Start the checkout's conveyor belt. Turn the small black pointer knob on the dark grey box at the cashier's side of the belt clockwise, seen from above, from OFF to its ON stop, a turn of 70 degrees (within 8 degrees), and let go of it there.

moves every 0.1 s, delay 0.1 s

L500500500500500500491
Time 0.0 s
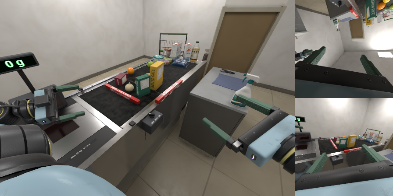C536 R551555312461509592585464540110e582609215 L437571341588508548460456581110e401599250

L503502504500500502500
L507506510499499505489
L512510517499498508500
L516513523498497511491
L521516527498496514500
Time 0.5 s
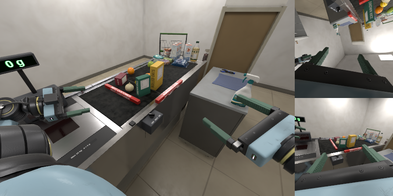C536 R551555312461509592585464540110e582609215 L441575347585517549463454580085e399598253

L524519530498495516490
L526520530497495517500
L528521529497496517491
L530521527497496517500
L531521525497496517491
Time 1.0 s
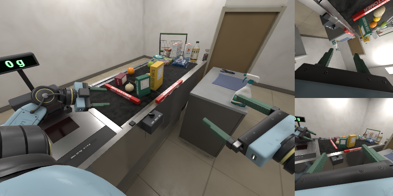C536 R551555312461510592585464540110e582609215 L455585363572544553472448581064e391591268

L533521523496496517500
L535522521496497517491
L536522517496497517500e508479557
L537522513496497516500
L535520510497497515491
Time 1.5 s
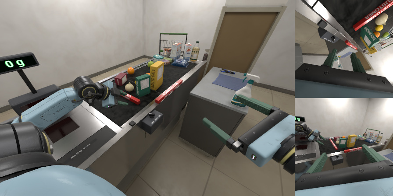C536 R551555312461510592585464540110e582609215 L474597374551568553485447583046e390580296

L530519506498497513500e521481545
L527518504498498511500e528500534
L528520502498498511491e539522525
L535524500498498513500e552533522
L536526499498499513500e554531518
